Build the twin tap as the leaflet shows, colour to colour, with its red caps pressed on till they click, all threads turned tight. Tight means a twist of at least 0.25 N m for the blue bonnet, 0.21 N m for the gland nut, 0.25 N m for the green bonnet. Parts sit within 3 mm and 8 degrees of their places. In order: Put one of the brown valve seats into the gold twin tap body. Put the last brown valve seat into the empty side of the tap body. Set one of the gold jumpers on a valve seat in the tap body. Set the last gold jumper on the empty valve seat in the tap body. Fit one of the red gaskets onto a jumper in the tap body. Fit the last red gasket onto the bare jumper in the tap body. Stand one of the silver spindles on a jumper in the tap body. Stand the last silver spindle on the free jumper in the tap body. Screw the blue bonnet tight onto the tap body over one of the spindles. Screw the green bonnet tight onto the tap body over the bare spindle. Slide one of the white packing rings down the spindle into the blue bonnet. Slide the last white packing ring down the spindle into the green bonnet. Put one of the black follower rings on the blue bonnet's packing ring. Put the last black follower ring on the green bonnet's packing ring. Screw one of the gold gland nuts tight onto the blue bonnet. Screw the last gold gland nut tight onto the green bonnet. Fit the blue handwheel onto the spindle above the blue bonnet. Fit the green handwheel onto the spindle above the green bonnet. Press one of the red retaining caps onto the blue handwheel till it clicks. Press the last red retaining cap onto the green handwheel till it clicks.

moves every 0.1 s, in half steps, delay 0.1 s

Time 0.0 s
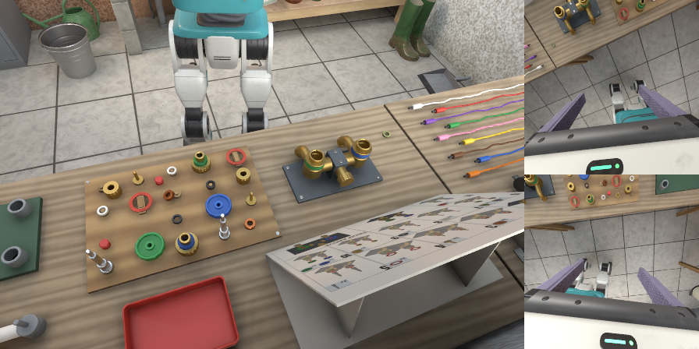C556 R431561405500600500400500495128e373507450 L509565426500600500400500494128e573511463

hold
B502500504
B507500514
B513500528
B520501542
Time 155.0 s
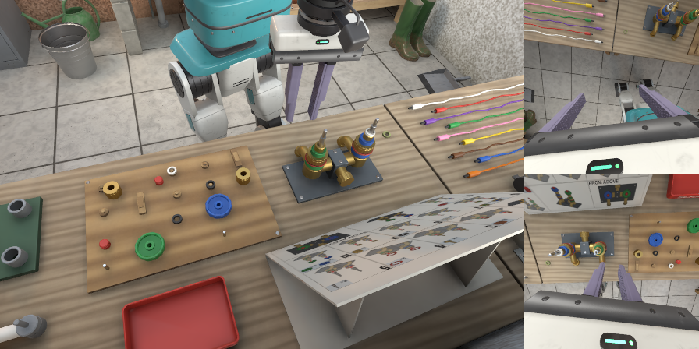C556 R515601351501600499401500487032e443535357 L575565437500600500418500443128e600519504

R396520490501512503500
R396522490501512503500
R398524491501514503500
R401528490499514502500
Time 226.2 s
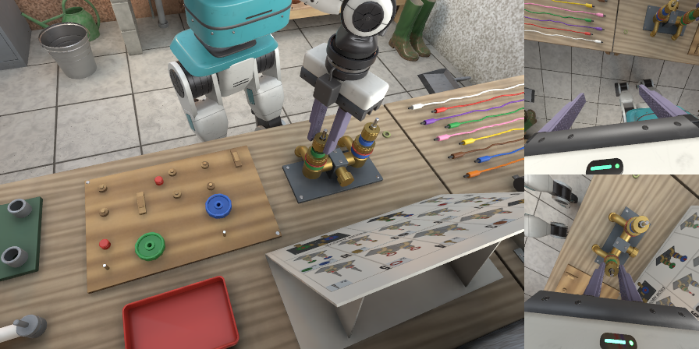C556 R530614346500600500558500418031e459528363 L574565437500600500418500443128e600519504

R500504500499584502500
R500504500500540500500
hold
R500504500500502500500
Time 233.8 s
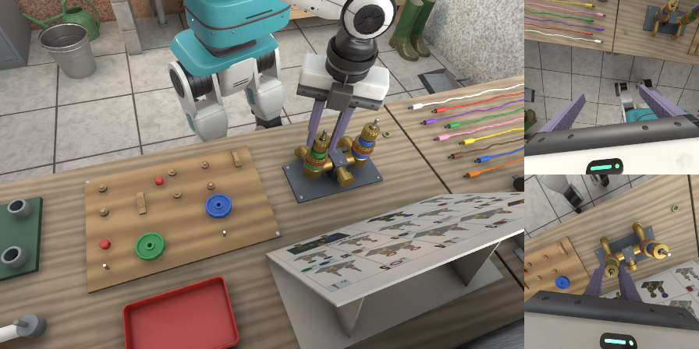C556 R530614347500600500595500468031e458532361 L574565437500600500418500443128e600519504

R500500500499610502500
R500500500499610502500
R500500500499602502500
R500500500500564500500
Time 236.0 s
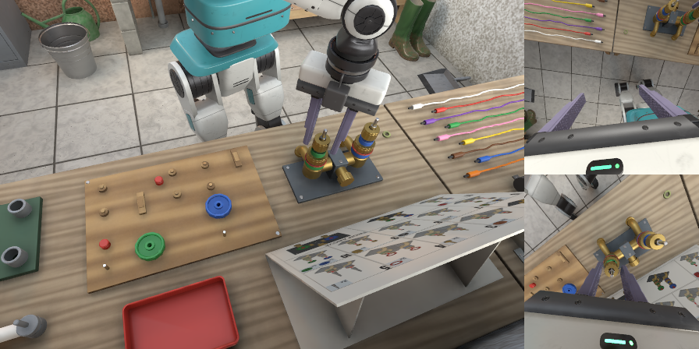C556 R530614346500600500595500469044e458532361 L575565437500600500418500443128e600519504

R500500500500394500500
R500500500500394500500
R500500500500392500500e495510496
R500500500500392500500
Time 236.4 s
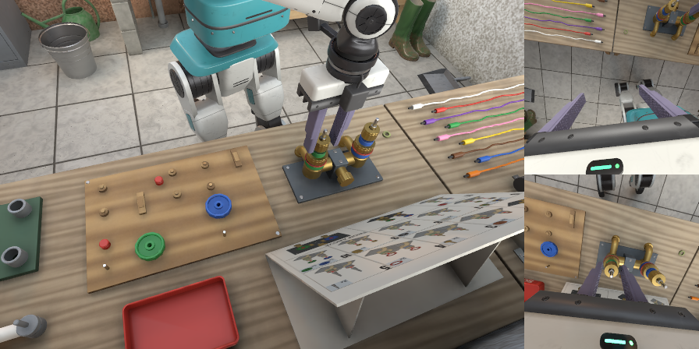C556 R530615346500600500588500547044e457536359 L575565437500600500418500443128e600519504

R500500500500392500500
R500500500500392500500
R500500500500394500500
R500500500500394500500
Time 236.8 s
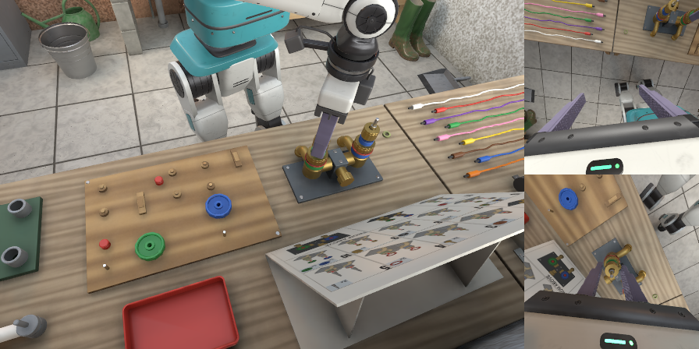C556 R530614346500600500527500596044e456539358 L575565437500600500418500443128e600519504

R500500500502392501500e494508498
R500502500502392501500
R500500500500392500500
R500500500500394500500
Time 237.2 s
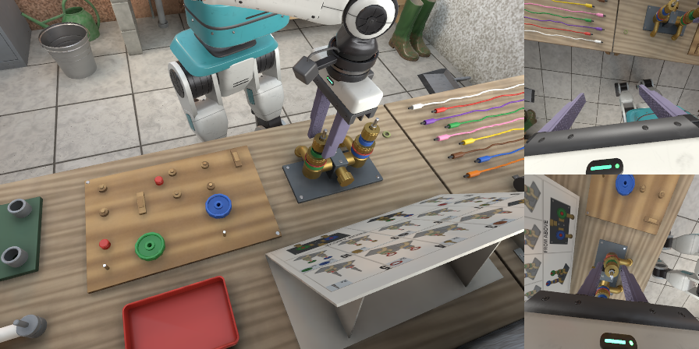C556 R530615346500600500449500586044e456542357 L574565437500600500418500443128e600519504

R500500500500394500500
R500500500500392500500
R500500500500392500500e503504499
R500500500500392500500
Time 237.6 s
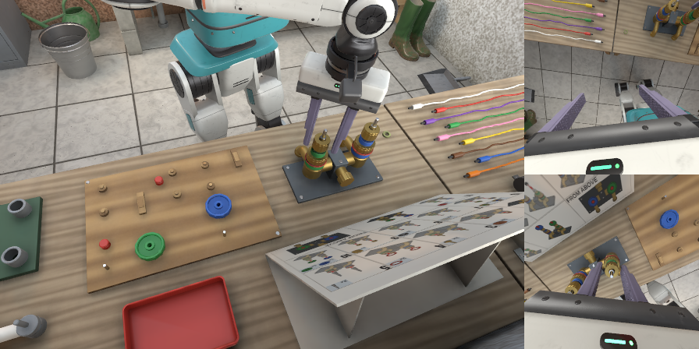C556 R530614346500600500403500523044e455544356 L575565437500600500418500443128e600519504

R500500500500392500500
R500500500500400500500
R500500500500438500500
R500500500500478500500
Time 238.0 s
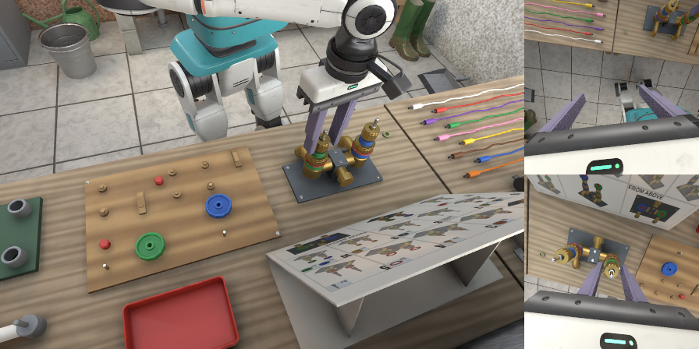C556 R530615346500600500415500447044e455546356 L575565437500600500418500443128e600519504

hold
hold
R500500500500500500460
R500500500500500500460
R500500500500500500460
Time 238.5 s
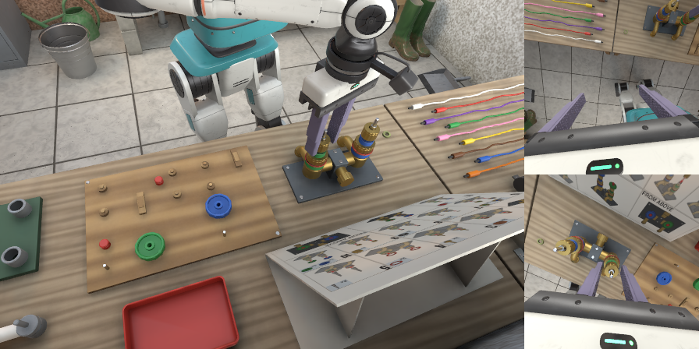C556 R530615346500600500421500439044e455546356 L575565437500600500418500443128e600519504

hold
R500500500500500500490
R500500500500500500490
R500500500500508500490
R500500500500546500500
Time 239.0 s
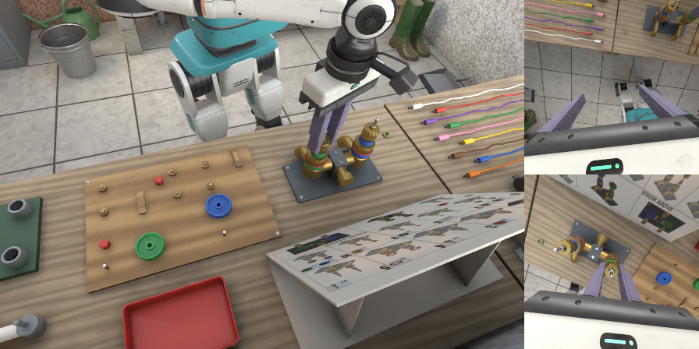C556 R530615346500600500421500439031e455546356 L575565437500600500418500443128e600519504

R500500500500586500500
R500500500500604500500e503486503
R500500500500606500500
R500500500500606500500
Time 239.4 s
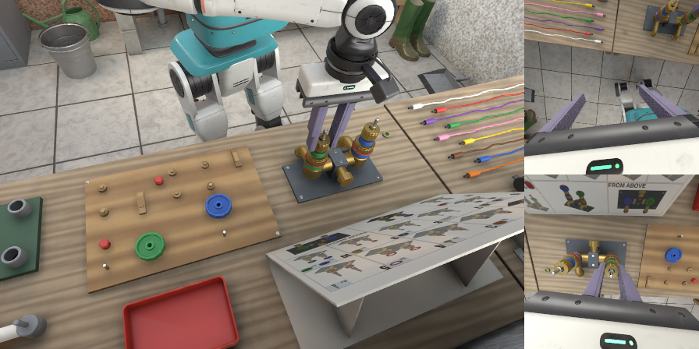C556 R530615346500600500401500488031e455545356 L574565437500600500418500443128e600519504

R502500501500608500500
R502500501500608500500
R502500501500608500500e502484505
R502500501500608500500
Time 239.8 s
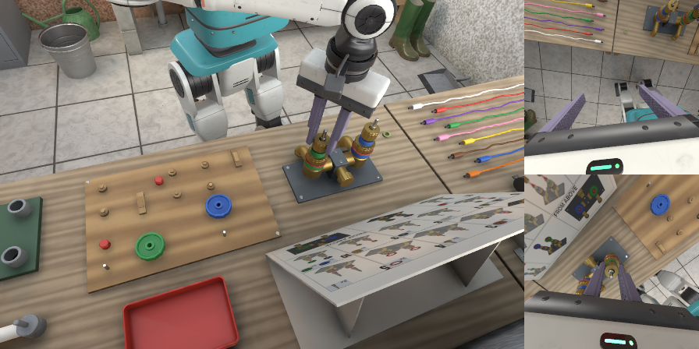C556 R530615346500600500422500563031e455543357 L574565437500600500418500443128e600519504

R502500501500608500500
R502500501500606500500
R502500501500606500500
R503500499500608500500e504484506
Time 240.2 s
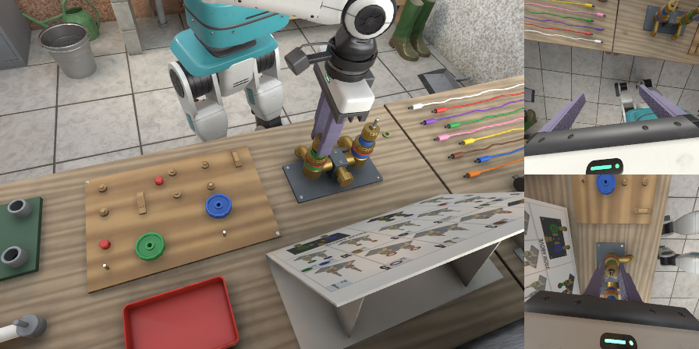C556 R530615346500600500491500600031e456540357 L574565437500600500418500443128e600519504

R503500499500608500500
R503500499500608500500
R503500499500608500500
R503500499500608500500
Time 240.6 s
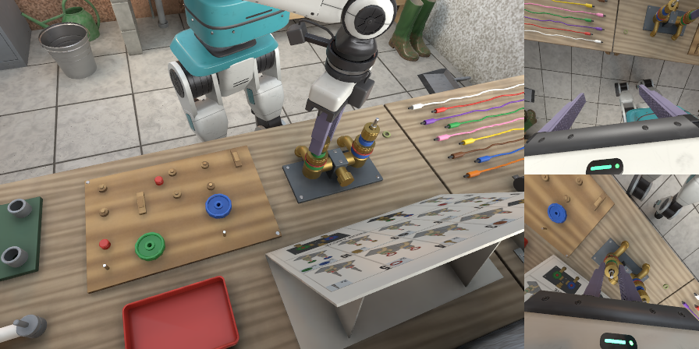C556 R530615347500600500566500575031e456537358 L574565437500600500418500443128e600519504

R501500498500608500500e505480509
R501500498500608500500
R501500498500608500500
R501500498500608500500
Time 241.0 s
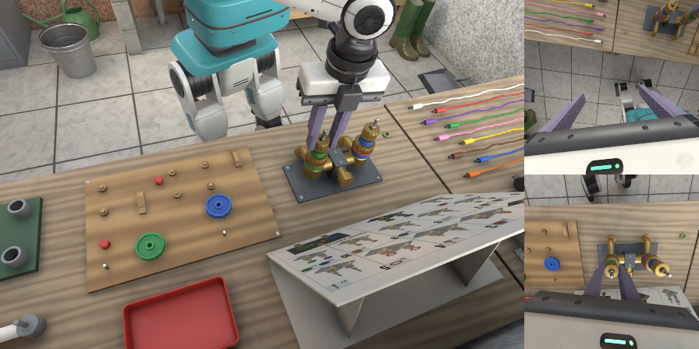C556 R530615347500600500600500505031e457534360 L575565437500600500418500443128e600519504

R501500498500608500500
R501500498500608500500
R501500498500606500500
R501500498500606500500e511476515
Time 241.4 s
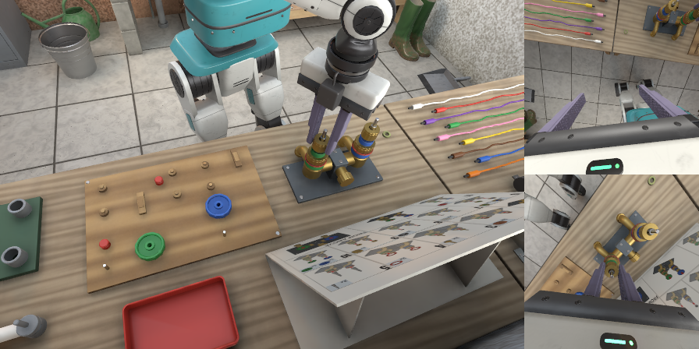C556 R530615347500600500572500431031e458531362 L574565437500600500418500443128e600519504

R501500498499600502500
R500500500499564502500
hold
R500500500500504500500
